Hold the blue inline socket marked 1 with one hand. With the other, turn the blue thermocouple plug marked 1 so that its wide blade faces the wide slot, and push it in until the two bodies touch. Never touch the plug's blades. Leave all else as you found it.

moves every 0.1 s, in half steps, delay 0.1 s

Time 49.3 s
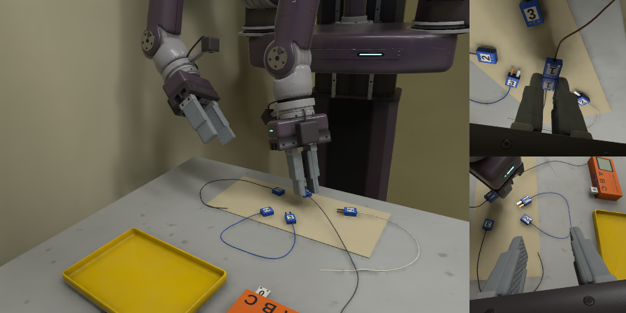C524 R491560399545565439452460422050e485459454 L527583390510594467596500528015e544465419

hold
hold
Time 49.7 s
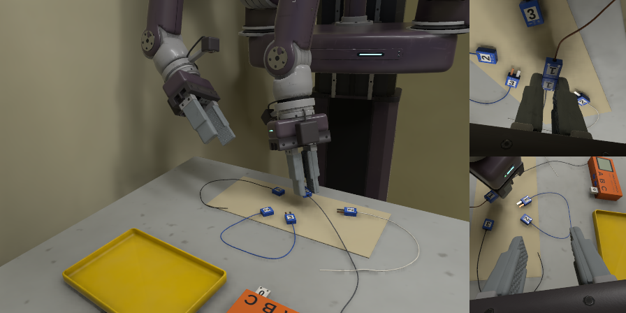C524 R491560399545565439452460422050e485459454 L527583390510594467596500528015e544465419

hold
hold
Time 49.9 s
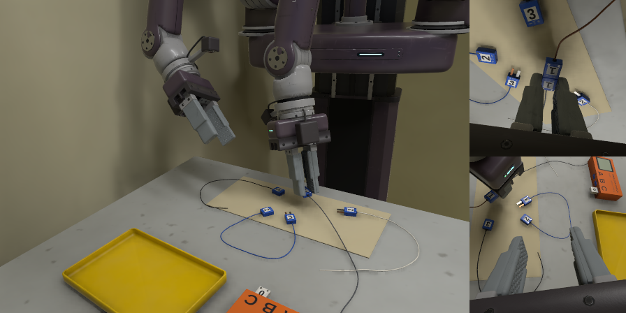C524 R491560399545565439452460422050e485459454 L527583390510594467596500528015e544465419

hold
hold
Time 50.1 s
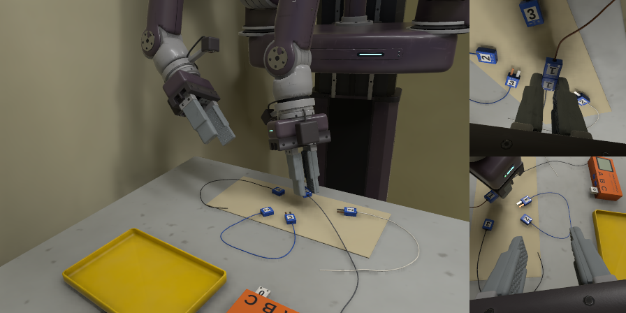C524 R491560399545565439452460422050e485459454 L527583390510594467596500528015e544465419

hold
hold
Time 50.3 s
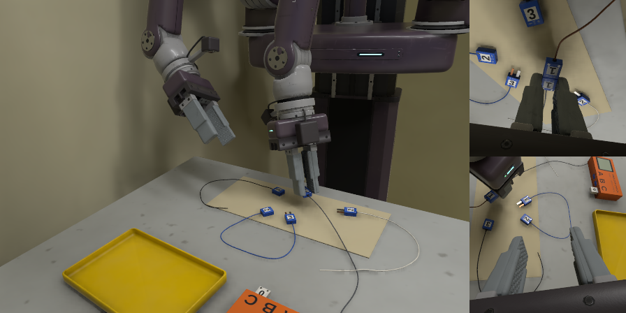C524 R491560399545565439452460422050e485459454 L527583390510594467596500528015e544465419

hold
hold
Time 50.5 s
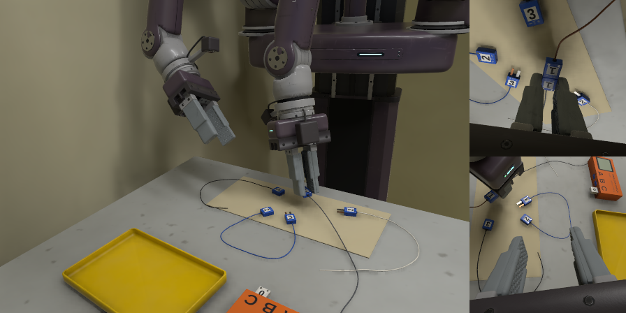C524 R491560399545565439452460422050e485459454 L527583390510594467596500528015e544465419

hold
hold
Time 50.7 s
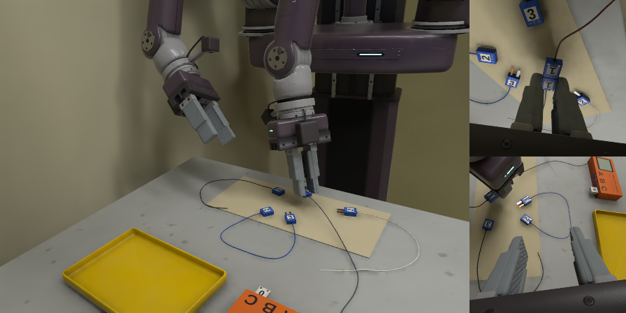C524 R491560399545565439452460422050e485459454 L527583390510594467596500528015e544465419

hold
hold
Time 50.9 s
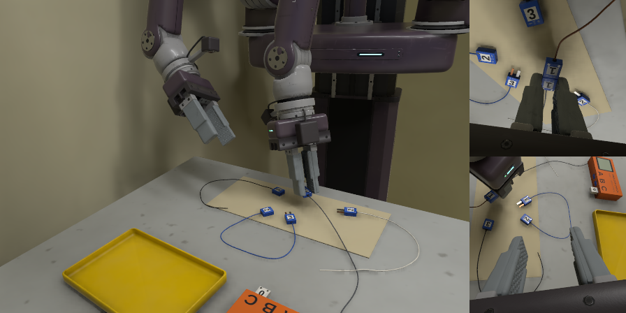C524 R491560399545565439452460422050e485459454 L527583390510594467596500528015e544465419

hold
L502514499
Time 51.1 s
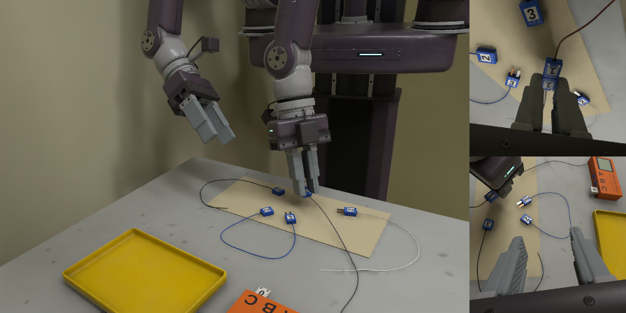C524 R491560399545565439452460422050e485459454 L527583390510594467596500528015e544465419

L502530499
L502528501
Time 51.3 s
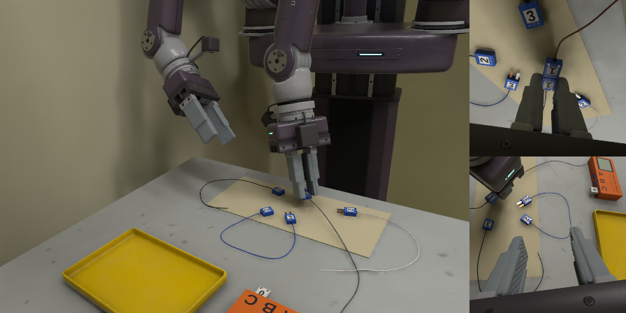C524 R491560400545565439452460422050e485459454 L527586390510594468596500528015e544466418

L502516501
L502506501
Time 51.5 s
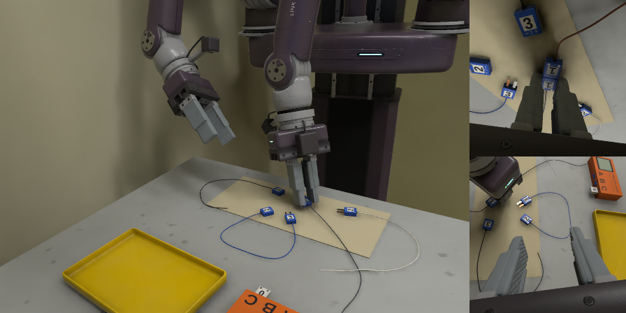C524 R491560399545565439452460422050e485459454 L527588390510594467596500528015e543469418

hold
hold
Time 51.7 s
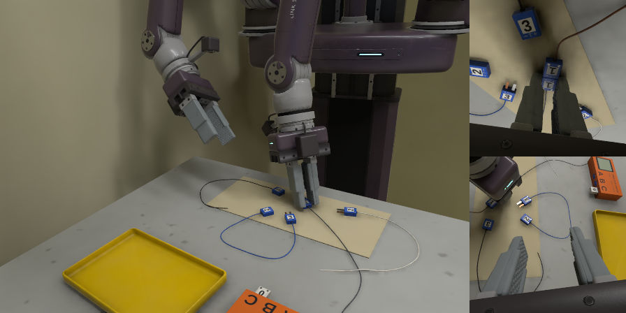C524 R491560399545565439452460422050e485459454 L527589390510594467596500528015e543470418

hold
hold
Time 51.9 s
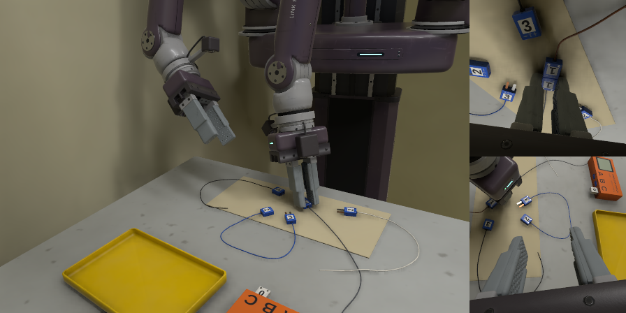C524 R491560399545565439452460422050e485459454 L527589390510594467596500528015e543470418

hold
L504498499
